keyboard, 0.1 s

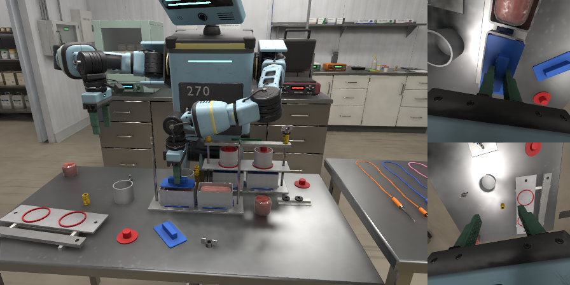R -374 279 895, 0 100 0, -7 0 -100, 69. L -131 479 904, 0 100 0, -8 0 -100, 17. Base. Camera 587, 0 35 94, 100 0 0

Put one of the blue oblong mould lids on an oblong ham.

L> f2 x17
